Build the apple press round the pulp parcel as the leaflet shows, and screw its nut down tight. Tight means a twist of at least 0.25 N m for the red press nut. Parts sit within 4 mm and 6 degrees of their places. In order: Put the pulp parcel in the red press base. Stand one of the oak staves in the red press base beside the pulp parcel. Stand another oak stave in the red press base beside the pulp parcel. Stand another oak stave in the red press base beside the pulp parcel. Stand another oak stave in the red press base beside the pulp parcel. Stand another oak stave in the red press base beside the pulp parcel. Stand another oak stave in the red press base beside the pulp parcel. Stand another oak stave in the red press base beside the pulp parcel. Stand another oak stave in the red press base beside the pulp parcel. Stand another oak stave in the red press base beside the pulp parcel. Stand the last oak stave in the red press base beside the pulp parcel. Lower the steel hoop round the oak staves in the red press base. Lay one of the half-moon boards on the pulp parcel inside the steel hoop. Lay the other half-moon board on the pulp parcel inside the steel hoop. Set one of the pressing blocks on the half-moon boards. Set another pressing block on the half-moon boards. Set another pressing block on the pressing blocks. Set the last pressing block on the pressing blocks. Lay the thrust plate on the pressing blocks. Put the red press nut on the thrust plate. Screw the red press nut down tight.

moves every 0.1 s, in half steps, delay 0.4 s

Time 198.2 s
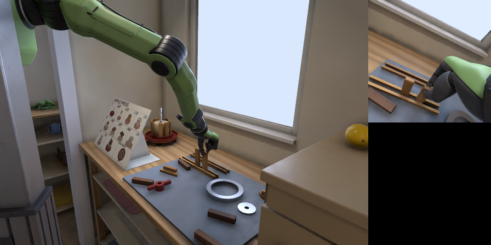C516 R524603492492598517582496558000t515536624i516557626m507544573r490540565e490503424

hold
Rt501511497m500500497r500501497
hold
hold
Rm500500497r500501498
hold
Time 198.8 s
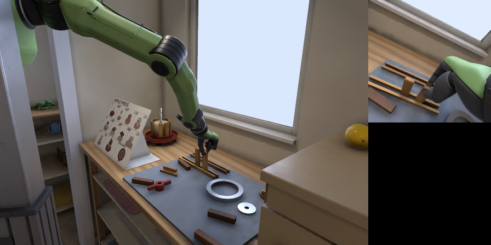C516 R524604492492598517582496558000t515537624i517557625m507544568r490540560e490503424

R502500499
Rt502511496m500501499r500501499
R500492500
R499476503498502501500
R501456506496504500500
R501440511490508498500
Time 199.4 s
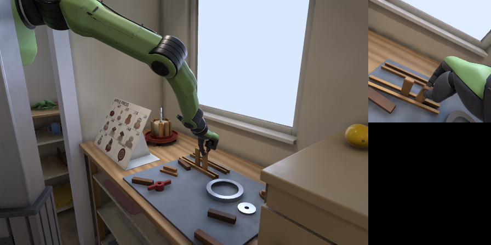C516 R525604492492598517582496558000t515537624i517557625m507544563r490542556e490503424

R495440516491514491500
R483448520494518480500
R484450529500518470500
R492448545507514467500
R498458557510510472500
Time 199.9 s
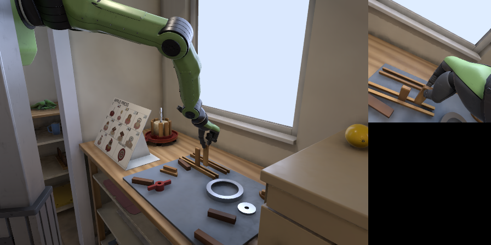C516 R525594493494599513584498554000t515537624i517557625m507545563r490543556e495490430

R494478566508508480500
R489490574505506488500
R473494586502504495500
R458494597499502498500
R461496572498500501500
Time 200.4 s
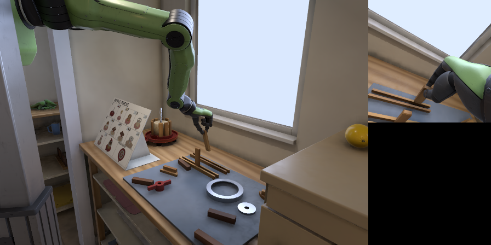C516 R524582504519597517587475542000t516537624i517557625m507545563r490543556e497484438

R481496533
hold
R503498496
hold
hold
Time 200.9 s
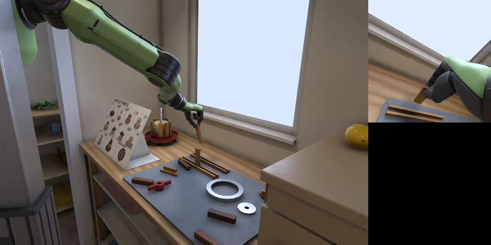C516 R516582523523596516588473540000t516537624i517557625m507545563r490543556e486512436

hold
R499500503
hold
hold
hold
